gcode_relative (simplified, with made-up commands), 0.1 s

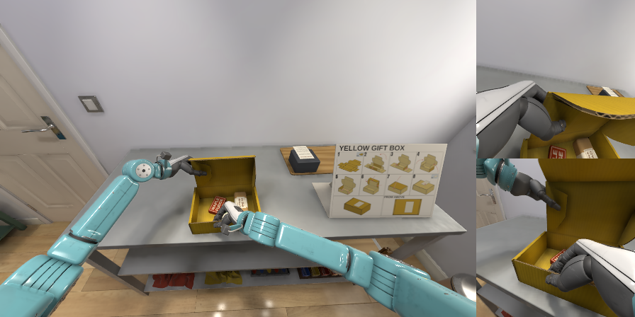R 423 56 68, -1 63 -78, 100 3 1, 0, tips 16 39 124, 21 50 126, 5 51 124. L 581 103 172, -2 -85 -53, -98 -7 16, 5, tips 15 -33 122, 21 -51 123, 4 -55 123. Base. Camera 128 -5 602, 77 -4 -63, -5 -100 0

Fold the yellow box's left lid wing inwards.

T2 G91 G1 X0.0 Y0.0 Z0.0 A0.0 B0.0 C0.0 S0.0
